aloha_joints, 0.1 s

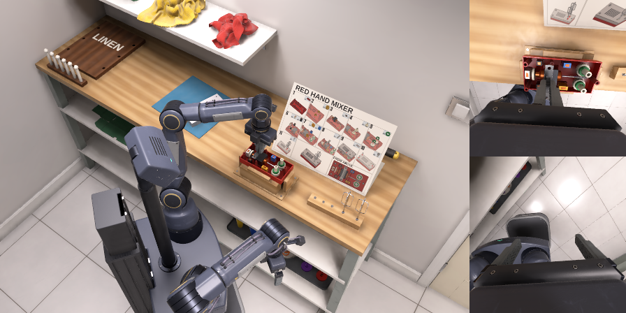R joints -41 -12 -21 108 -23 91 23, 296 -242 67, 0 0 -100, -1 -100 0, 110. L joints -22 11 3 75 -20 103 58, 401 181 150, -1 1 -100, 59 -81 -1, 7. Torso joints 298. Base. Camera 17 -838 1484, 17 60 -79, 95 -30 -2
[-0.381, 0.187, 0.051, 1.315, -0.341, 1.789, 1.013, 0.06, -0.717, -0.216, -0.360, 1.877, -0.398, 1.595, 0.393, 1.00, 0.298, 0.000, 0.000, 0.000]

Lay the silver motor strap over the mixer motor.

[-0.398, 0.188, 0.023, 1.365, -0.327, 1.728, 1.031, 0.04, -0.717, -0.215, -0.361, 1.877, -0.398, 1.595, 0.392, 1.00, 0.298, 0.000, 0.000, 0.000]
